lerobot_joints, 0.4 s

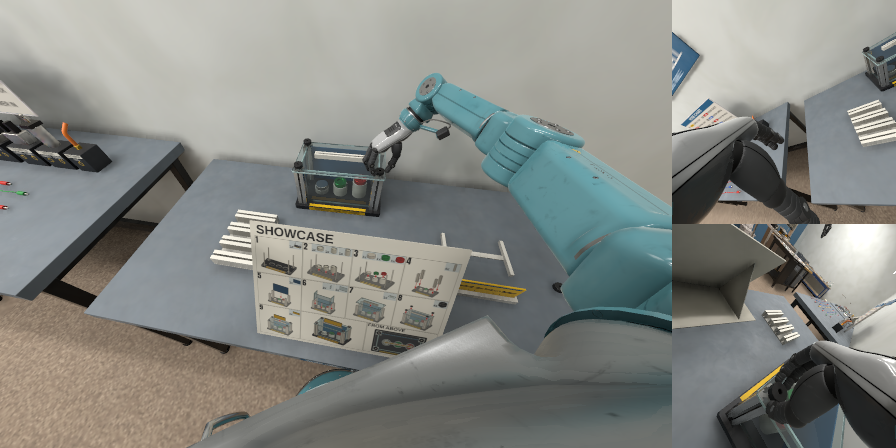R joints 81 37 -72 37 113 -82 -85, 587 -333 966, 0 0 -100, 18 98 0, 26, tips 15 27 124, 23 68 125, 6 68 125. L joints 67 70 -18 118 77 -105 34, 423 377 1213, 0 0 -100, -100 0 0, 96, tips 15 12 123, 21 -106 124, 4 -106 125. Torso joints 341. Base. Head -20 52. Camera 128 -25 1390, 58 -21 -79, -34 -94 0
{"right_j1.pos": 81.4, "right_j2.pos": 37.4, "right_j3.pos": -71.7, "right_j4.pos": 36.8, "right_j5.pos": 112.9, "right_j6.pos": -82.1, "right_j7.pos": -85.5, "right_grip.pos": 27, "right_thumb_x.pos": 15.2, "right_thumb_y.pos": 27.1, "right_thumb_z.pos": 123.9, "right_index_x.pos": 23.5, "right_index_y.pos": 68.4, "right_index_z.pos": 124.8, "right_middle_x.pos": 6.3, "right_middle_y.pos": 68.3, "right_middle_z.pos": 124.6, "left_j1.pos": 67.1, "left_j2.pos": 69.9, "left_j3.pos": -18.0, "left_j4.pos": 118.3, "left_j5.pos": 77.3, "left_j6.pos": -105.1, "left_j7.pos": 34.0, "left_grip.pos": 100, "left_thumb_x.pos": 15.2, "left_thumb_y.pos": 12.0, "left_thumb_z.pos": 123.1, "left_index_x.pos": 21.2, "left_index_y.pos": -105.7, "left_index_z.pos": 124.2, "left_middle_x.pos": 4.1, "left_middle_y.pos": -106.2, "left_middle_z.pos": 125.3, "t1.pos": 340.8, "forward.pos": 0.0, "left.pos": 0.0, "turn_left.pos": 0.0, "pan.pos": -19.9, "tilt.pos": 51.9}

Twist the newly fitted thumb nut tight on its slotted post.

{"right_j1.pos": 79.3, "right_j2.pos": 42.7, "right_j3.pos": -71.4, "right_j4.pos": 47.6, "right_j5.pos": 111.6, "right_j6.pos": -74.8, "right_j7.pos": -73.9, "right_grip.pos": 24, "right_thumb_x.pos": 15.3, "right_thumb_y.pos": 32.3, "right_thumb_z.pos": 123.6, "right_index_x.pos": 23.5, "right_index_y.pos": 68.1, "right_index_z.pos": 125.0, "right_middle_x.pos": 6.5, "right_middle_y.pos": 68.0, "right_middle_z.pos": 124.9, "left_j1.pos": 67.2, "left_j2.pos": 69.9, "left_j3.pos": -18.0, "left_j4.pos": 118.4, "left_j5.pos": 77.3, "left_j6.pos": -105.2, "left_j7.pos": 34.1, "left_grip.pos": 100, "left_thumb_x.pos": 15.2, "left_thumb_y.pos": 12.0, "left_thumb_z.pos": 123.1, "left_index_x.pos": 21.2, "left_index_y.pos": -105.7, "left_index_z.pos": 124.2, "left_middle_x.pos": 4.1, "left_middle_y.pos": -106.2, "left_middle_z.pos": 125.3, "t1.pos": 340.8, "forward.pos": -0.2, "left.pos": 0.0, "turn_left.pos": 0.0, "pan.pos": -19.8, "tilt.pos": 51.9}
